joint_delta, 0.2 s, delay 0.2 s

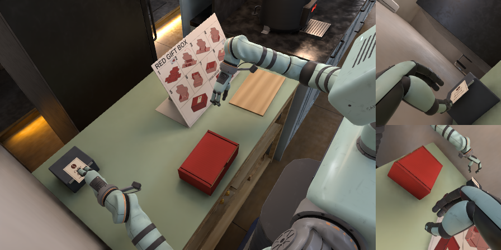R joints 46 45 -18 97 118 -107 -10, 502 -191 129, 0 0 -100, 11 99 0, 21, tips 13 23 104, 18 56 105, 3 57 105. L joints 30 29 -5 87 7 -28 37, 683 313 113, 73 0 -69, -69 0 -73, 28, tips 13 -19 104, 17 -60 105, 3 -60 105. Torso joints 221. Base. Camera 147 406 853, 42 -47 -78, -80 -60 -7

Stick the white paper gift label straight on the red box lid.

R504496498489499499495501t500500500i500500500m500500500 L506499498489499505499499t500500500m500501500 B499500500
